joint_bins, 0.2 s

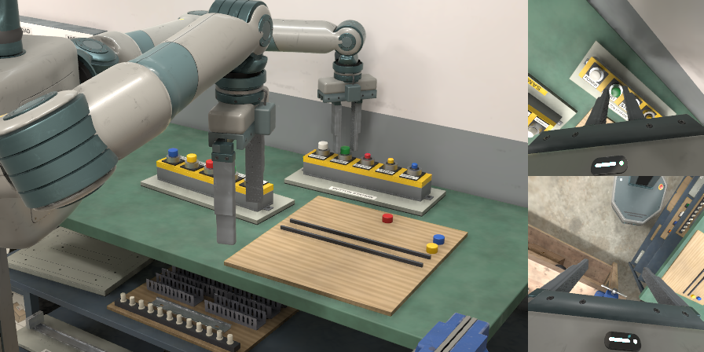R joints 113 39 -87 115 -66 98 -102, 495 -165 311, 0 0 -100, 0 100 0, 128. L joints 71 82 -70 80 87 -90 -61, 495 710 93, 0 0 -100, 85 52 0, 32. Torso joints 707. Base. Camera 807 -1221 820, -24 89 -38, 97 25 0

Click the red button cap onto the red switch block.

128 128 128 128 128 128 128 255 136 124 134 131 126 115 134 64 128 128 128 128
